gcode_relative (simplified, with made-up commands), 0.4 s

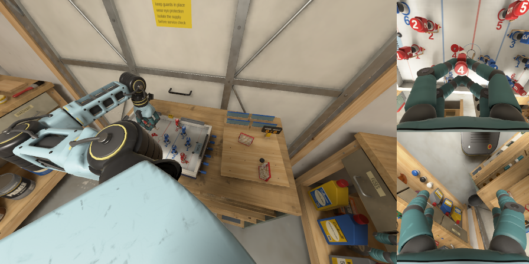R 357 -201 290, 0 0 -100, 0 100 0, 112, tips 19 -66 131, 19 66 131, -19 66 131, -19 -66 131. L 172 552 130, 1 -1 -100, 66 -75 1, 7, tips 19 10 129, 19 -13 130, -19 -6 130, -19 3 130. Base. Head 53 50. Camera 97 63 602, 38 52 -77, 80 -60 0

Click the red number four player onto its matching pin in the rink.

T1 G91 G1 X-0.3 Y0.1 Z0.1
T2 G91 G1 X-5.2 Y7.0 Z-22.6 A-0.4 B-0.1 C-2.0 S0.0
